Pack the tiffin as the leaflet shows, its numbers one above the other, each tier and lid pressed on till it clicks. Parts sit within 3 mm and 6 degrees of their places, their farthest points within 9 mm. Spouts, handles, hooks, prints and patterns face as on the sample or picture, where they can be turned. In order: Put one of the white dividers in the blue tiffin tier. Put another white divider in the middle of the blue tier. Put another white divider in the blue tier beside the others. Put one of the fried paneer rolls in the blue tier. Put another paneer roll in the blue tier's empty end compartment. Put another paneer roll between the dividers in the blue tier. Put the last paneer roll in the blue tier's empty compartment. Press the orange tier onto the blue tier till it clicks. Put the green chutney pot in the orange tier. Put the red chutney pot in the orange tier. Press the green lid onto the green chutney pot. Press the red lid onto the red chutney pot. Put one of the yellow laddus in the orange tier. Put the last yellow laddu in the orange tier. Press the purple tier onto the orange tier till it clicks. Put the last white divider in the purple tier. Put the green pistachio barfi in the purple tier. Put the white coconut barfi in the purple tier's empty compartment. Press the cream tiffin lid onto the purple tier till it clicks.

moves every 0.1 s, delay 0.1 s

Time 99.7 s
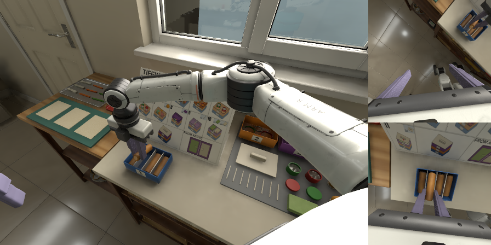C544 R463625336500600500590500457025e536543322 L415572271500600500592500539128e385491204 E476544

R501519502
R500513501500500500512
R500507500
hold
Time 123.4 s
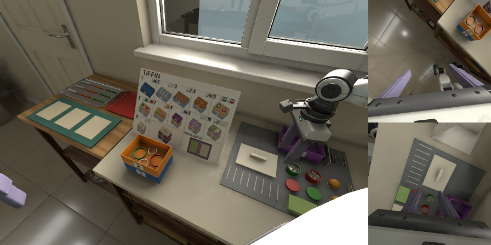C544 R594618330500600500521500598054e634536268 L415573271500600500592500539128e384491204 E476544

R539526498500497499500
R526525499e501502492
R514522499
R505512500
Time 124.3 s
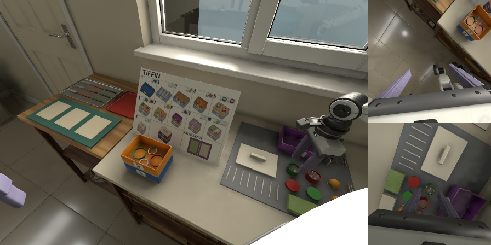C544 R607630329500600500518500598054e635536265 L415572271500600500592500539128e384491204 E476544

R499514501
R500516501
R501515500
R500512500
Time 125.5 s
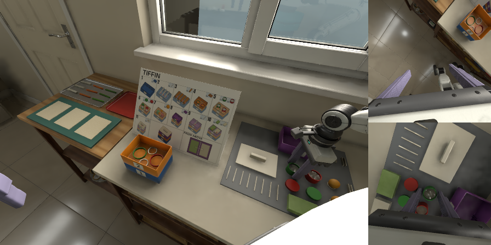C544 R607639329500600500518500598054e634536269 L415573271500600500592500539128e384491204 E476544

R500500501500500500497
hold
R500500500500500500497
hold
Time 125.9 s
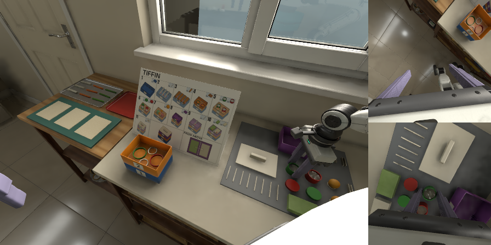C544 R607639329500600500518500598045e634536269 L415573271500600500592500539128e384491204 E476544

R500500500500500500497
hold
R500500500500500500497
hold
hold
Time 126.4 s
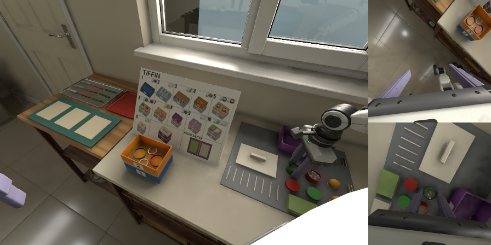C544 R607639329500600500518500598042e634536269 L415573271500600500592500539128e384491204 E476544

hold
R500496500
R498491500
R489486501
R478482502
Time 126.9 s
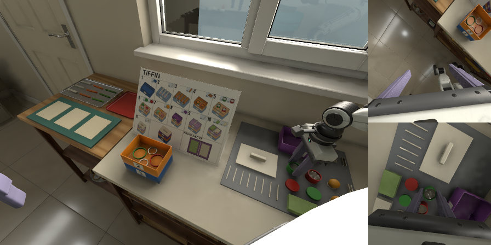C544 R605636330500600500518500598042e634536268 L415572271500600500592500539128e384491204 E476544

R466477503
R458474503
R454474503
R453475504
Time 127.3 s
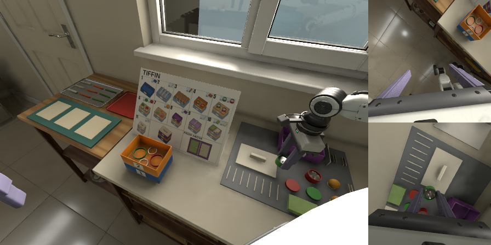C544 R587625331500600500518500598042e632536274 L415573271500600500592500539128e385491204 E476544

R452478504
R451481504
R449485504e479494538
R448489504e474491539 Le500496501
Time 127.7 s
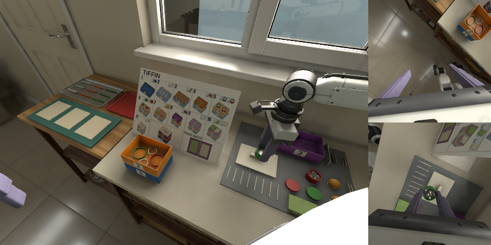C544 R568617333500600500518500598042e627536285 L415573271500600500592500539128e384491204 E476544

R448492504e470492538
R448493504e467494537
R448493504
R448493504
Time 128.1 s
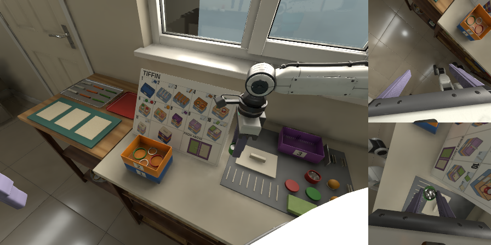C544 R545614335500600500518500598042e614533303 L415573271500600500592500539128e385491204 E476544

R448493504
R448493504
R447493505e453494523
R447494504e453493519
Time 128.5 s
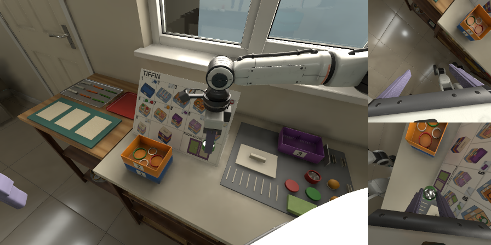C544 R521611337500600500518500598042e595532317 L415573271500600500592500539128e385491204 E476544

R447494504
R448495504
R448497505
R447499505
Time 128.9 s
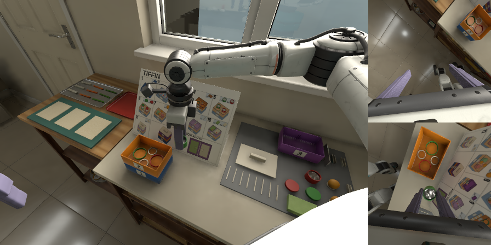C544 R495608340500600500518500598042e567530325 L415573271500600500592500539128e385491204 E476544

R447501504e447502501
R448503504e447502497
R449506505e448505492 Le499503499
R453508505
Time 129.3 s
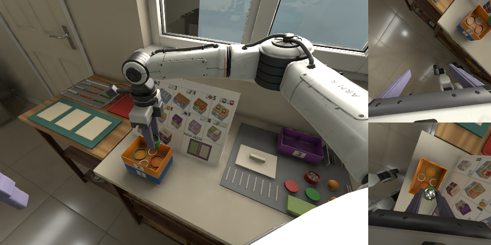C544 R471610342500600499519501598042e543532324 L415574271500600500592500539128e384491205 E476544

R466511504
R481514503
R493511502
hold
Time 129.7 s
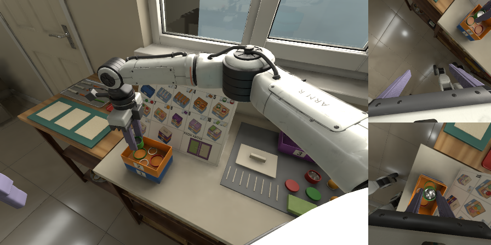C544 R461614343500600499518500598042e532536321 L415573271500600500592500539128e384491204 E476544

hold
hold
R500508501
R500516502
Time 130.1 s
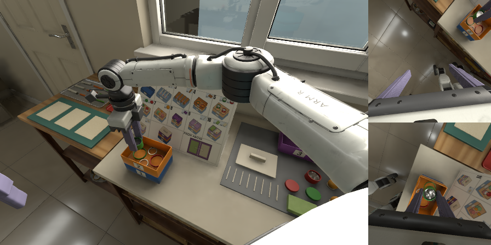C544 R461616343500600500518500598042e532537321 L415573271500600500592500539128e384491204 E476544

R500520501
R500520500
R500518500
R500515500
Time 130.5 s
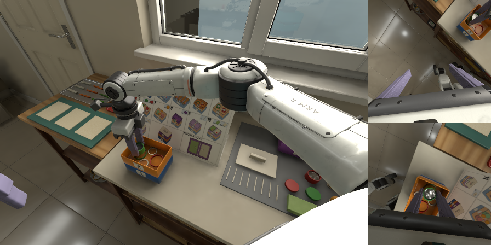C544 R461624343500600500518500598042e531541320 L415573271500600500592500539128e384491204 E476544

R500510500
R500507500500500500511
R500504500
hold
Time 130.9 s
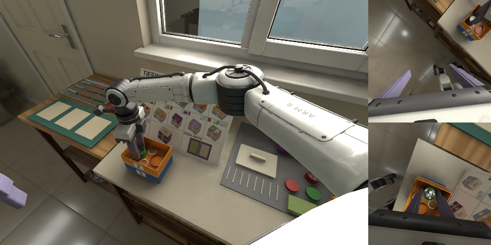C544 R461628343500600500518500598042e530544320 L415573271500600500592500539128e384491204 E476544

hold
hold
hold
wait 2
R500490500e502491501
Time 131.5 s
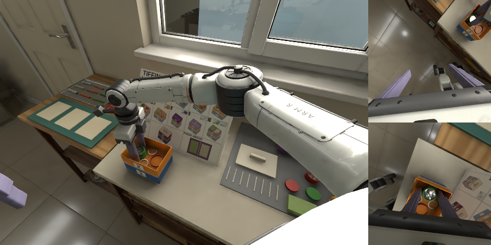C544 R461628343500600500518500598053e530544320 L415573271500600500592500539128e384491204 E476544

R502479500e506484503
R510470499500499500500
R520466497
R534473496500498500500
